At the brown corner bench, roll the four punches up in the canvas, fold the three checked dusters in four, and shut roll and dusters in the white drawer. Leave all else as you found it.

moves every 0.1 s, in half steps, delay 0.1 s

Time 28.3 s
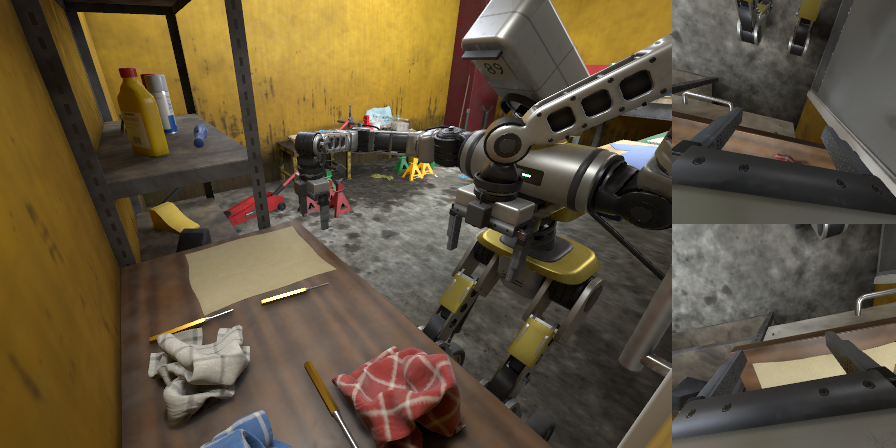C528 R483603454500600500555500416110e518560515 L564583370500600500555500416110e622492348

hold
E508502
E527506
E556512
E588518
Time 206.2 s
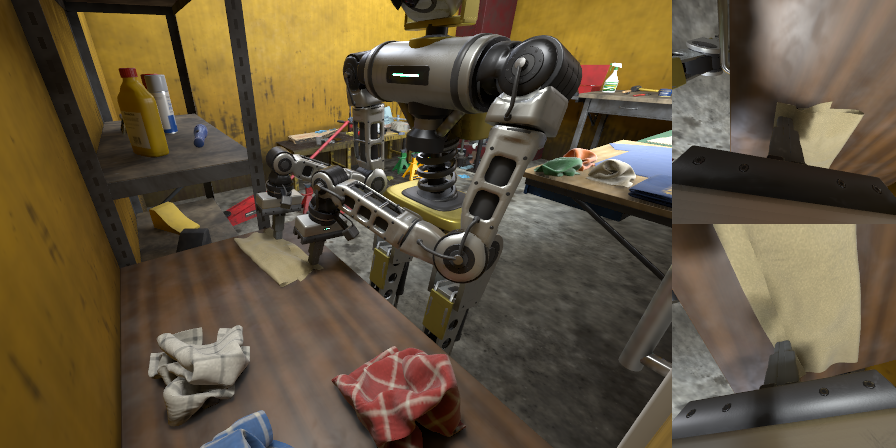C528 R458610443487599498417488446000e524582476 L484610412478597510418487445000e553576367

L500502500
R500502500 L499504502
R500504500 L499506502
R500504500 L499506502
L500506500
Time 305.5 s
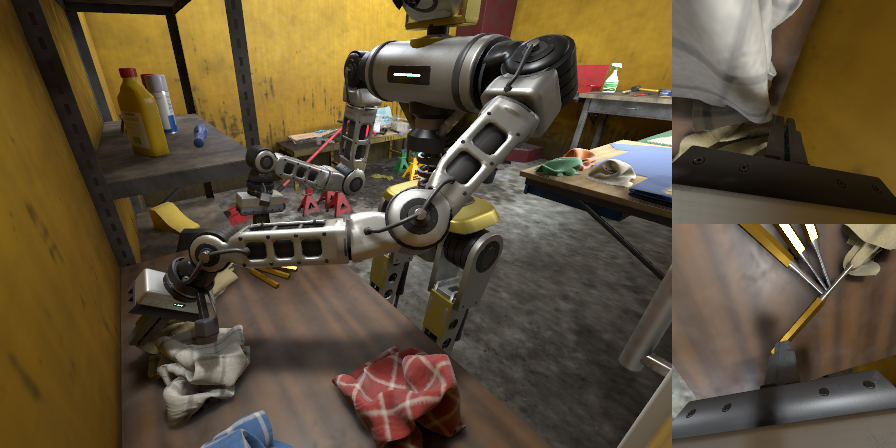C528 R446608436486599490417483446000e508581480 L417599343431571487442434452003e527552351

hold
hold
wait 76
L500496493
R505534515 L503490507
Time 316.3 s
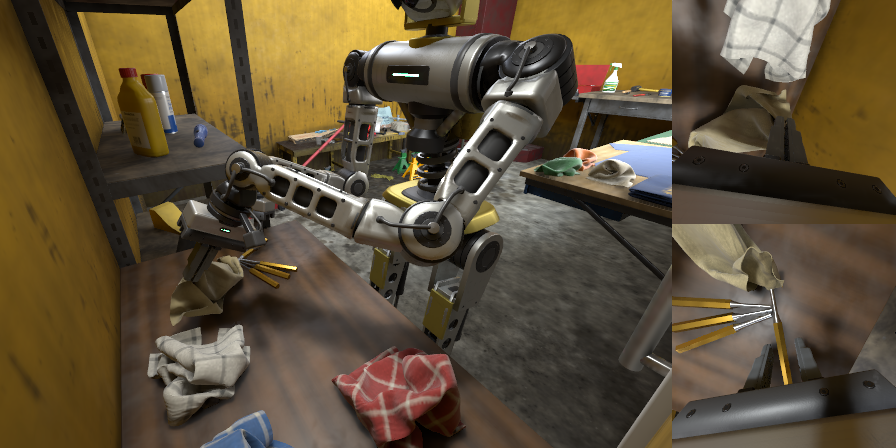C528 R442607427488597477409498541031e510581468 L435583362445581482434444450003e532556349

hold
R499506494497502498500e499500506
R496512491494506499500e498502508
R496516491494508499500e502502501
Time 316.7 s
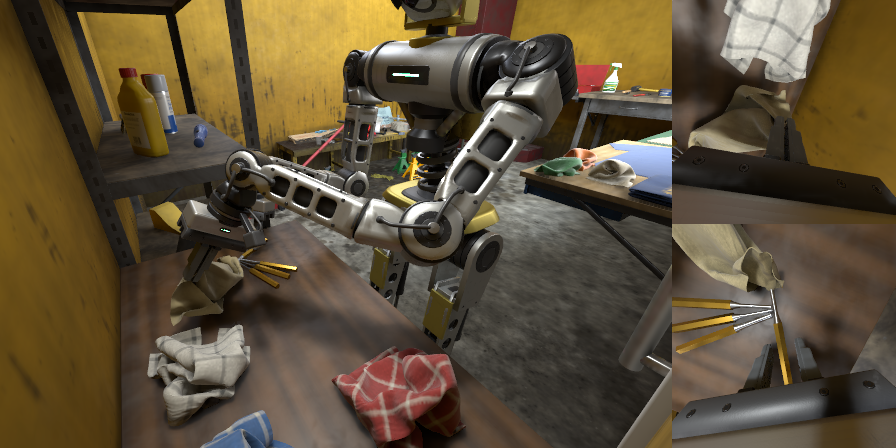C528 R442608426488596476409500542031e509581469 L435583362445581482434444450003e532556349

R499514490497508498500e505500496
R500508493
hold
R500500500498500499500
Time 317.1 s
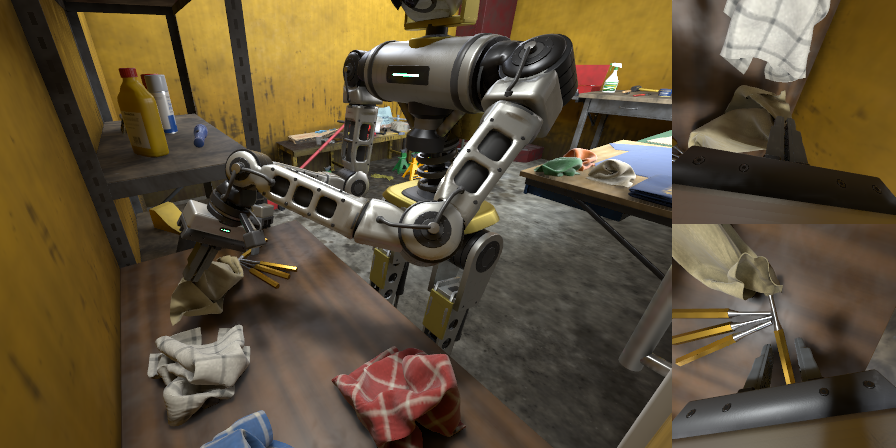C528 R442611425488596474411501546031e510581468 L435583362445581482434444450003e532556349

R500500500
hold
hold
hold
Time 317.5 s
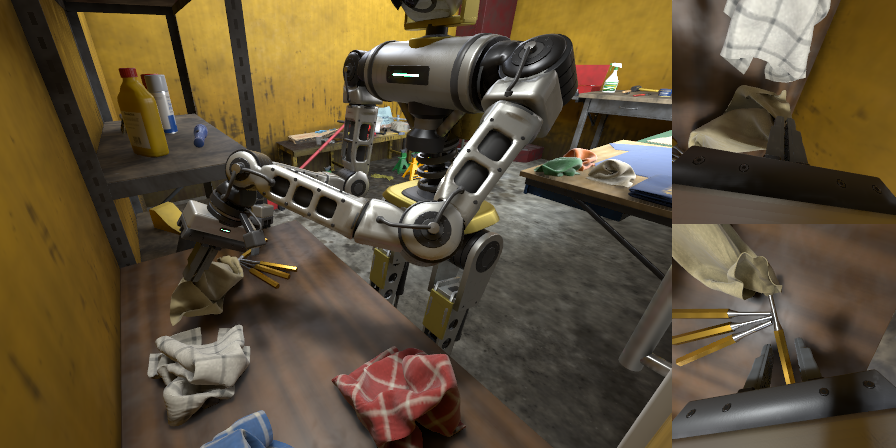C528 R442611425489596474411502546031e510581468 L435583362445581482434444450003e532556349

hold
R500500500500500500469
hold
hold
hold
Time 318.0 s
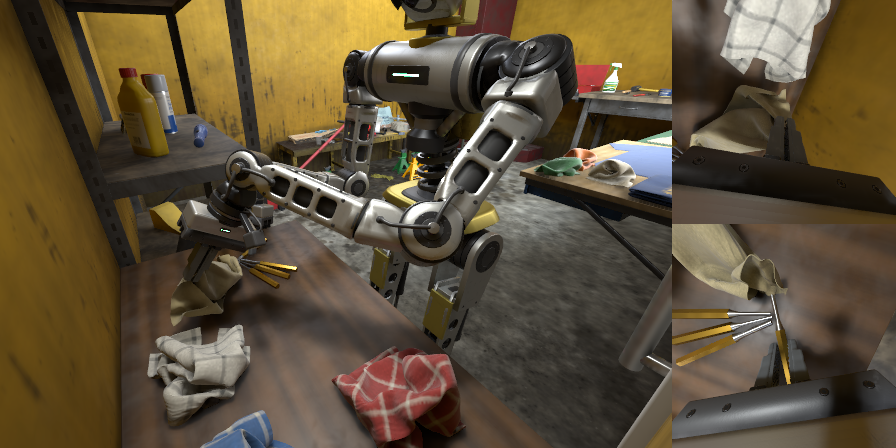C528 R442611425489596474411502546013e510581468 L435583362445581482434444450003e532556349

hold
hold
hold
hold
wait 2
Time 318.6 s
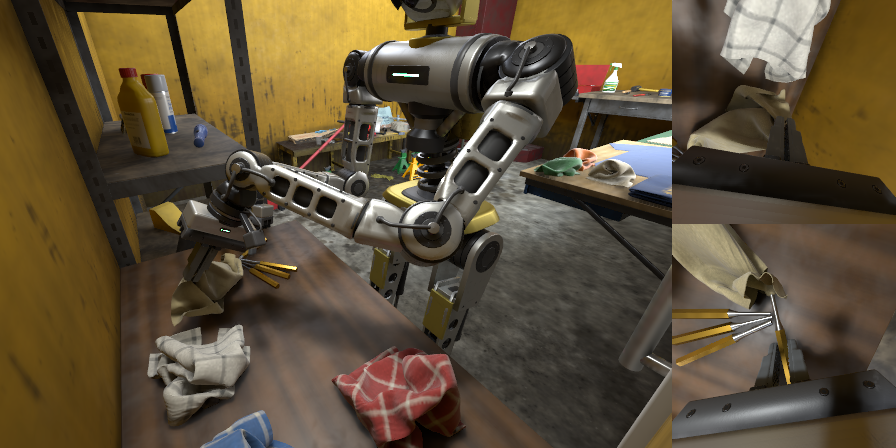C528 R442611425489596474411502546013e510581468 L435583362445581482434444450003e532556349

hold
hold
hold
R498486499498500503500 L508486502
R499470497496502507500 L518472504501502498500
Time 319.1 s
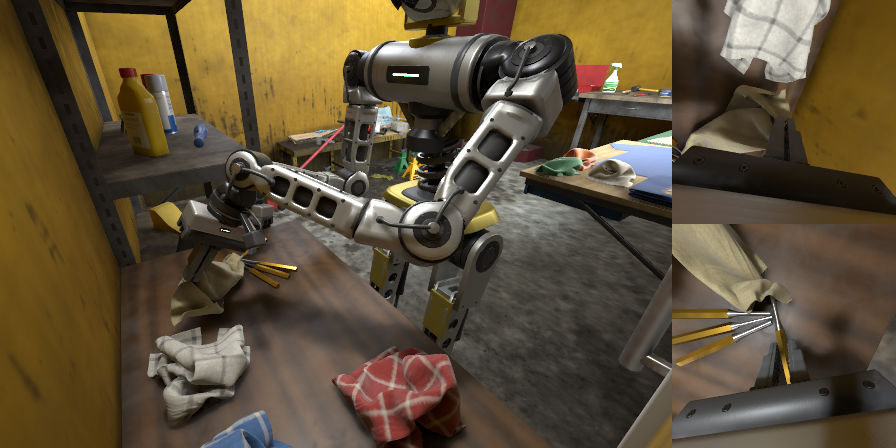C528 R442610425488596473411502546013e510581468 L435583362445581482434444450003e532556349

R500454496494504510500e501500503 L531460507502502497500
R499444494493506512500e498500508 L540458511504502498500
R497448493492506509500 L547474515504500498500
R497454493491506506500 L550492519506498499500
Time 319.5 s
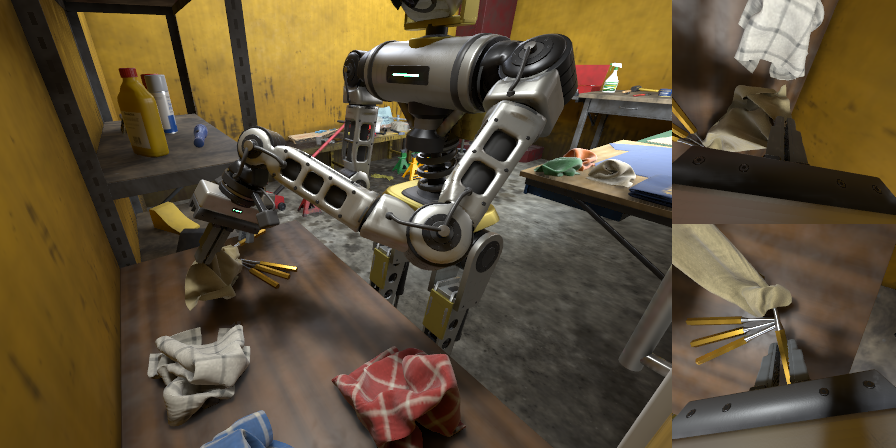C528 R441599424479593469413497549013e510581469 L444574365445582484433446450003e535556346

R498460492494508506500 L550500521506498499500
R498462492494508506500e491500499 L553502525507498497500
R497466489494508506500e488500500 L556502527507496497500
R495468490493508503500e493498493 L558502531506496499500
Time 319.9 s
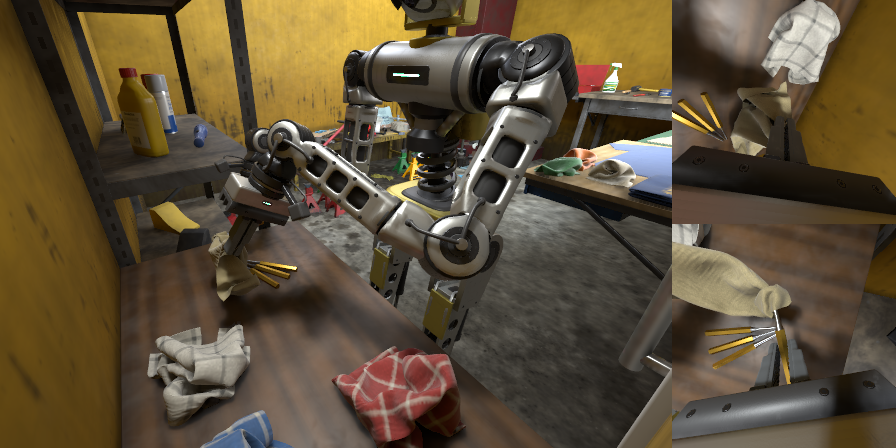C528 R441591422474590466416496554013e510581468 L454574369446583487433449446003e540560345

R496472488493508503500e494496494 L562502533506496499500
R497478489495508504500e496498500 L562502533507496497500
R496486491495508504500e500502500 L550504529506498499500
R495492492495506504500 L537504520504498500500
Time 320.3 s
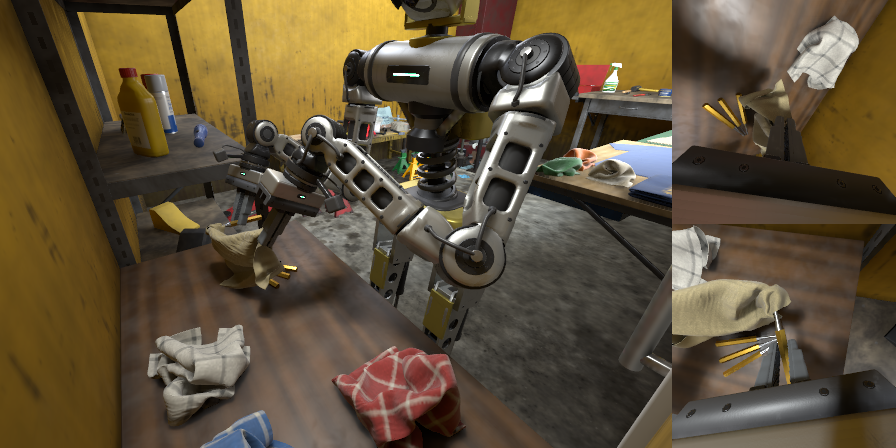C528 R440586420469588464420496559013e508580467 L467574377447584489434451442003e546564346

R499496494 L519502512
L507500504501500498500
hold
hold
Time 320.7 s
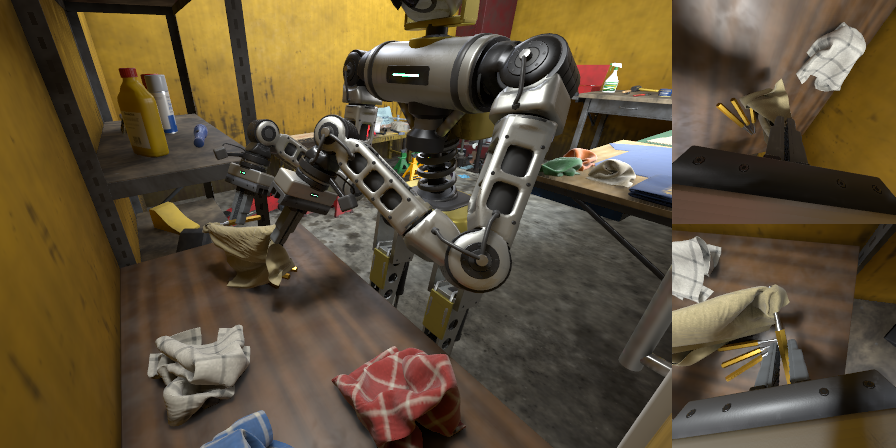C528 R440585419467587463421496561013e508580466 L471575379448585490435452441003e549566347

hold
hold
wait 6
L503500499
L507500497
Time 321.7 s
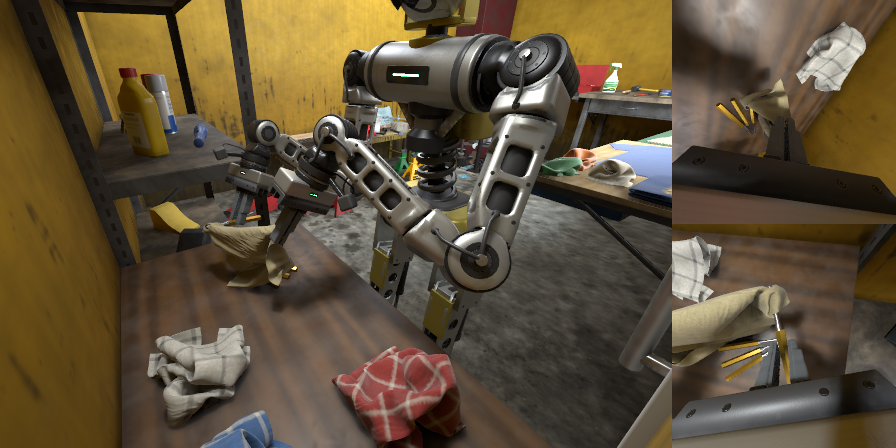C528 R440585419468587463421496561013e509580466 L471575379448585490435452441003e549566347

L509498494
L510498495
L510498495
L510498495
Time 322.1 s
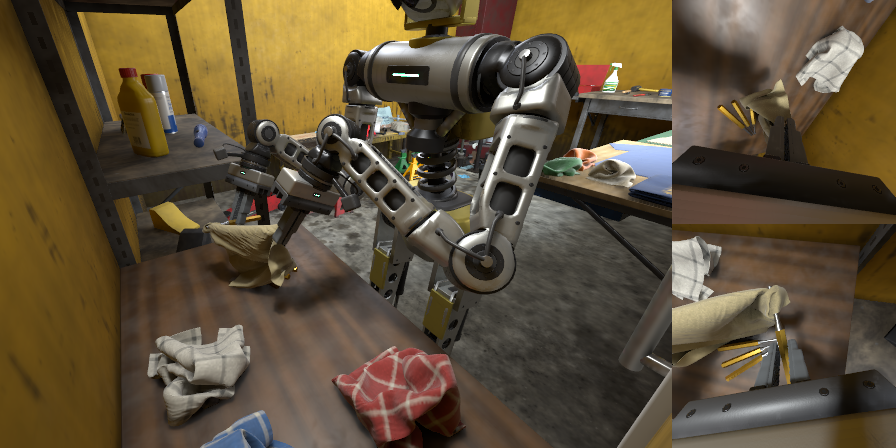C528 R440585419468587463421496561013e509580466 L473575378448585490435452441003e551566346

L509500494
L509500494
L510498495
L510498495
